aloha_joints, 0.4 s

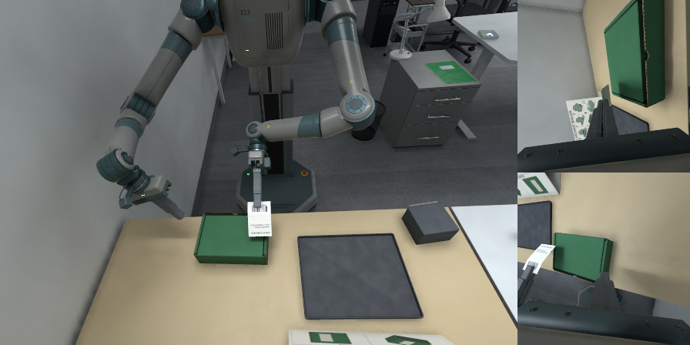R joints 52 33 -39 72 71 -94 23, 703 -275 179, 0 37 -93, 0 -93 -37, 0. L joints 64 12 -107 104 -4 -94 17, 660 -18 177, 90 2 -42, -42 0 -91, 0. Torso joints 845. Base. Camera 1146 82 883, -66 -11 -74, -6 99 -9
[1.119, 0.212, -1.872, 1.816, -0.072, -1.641, 0.297, 0.00, 0.903, 0.583, -0.686, 1.252, 1.246, -1.639, 0.395, 0.00, 0.845, 0.000, 0.000, 0.000]

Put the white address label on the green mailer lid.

[1.103, -0.016, -1.837, 1.540, -0.025, -1.559, 0.267, 0.00, 0.903, 0.583, -0.686, 1.253, 1.247, -1.639, 0.396, 0.00, 0.845, 0.000, 0.000, 0.000]
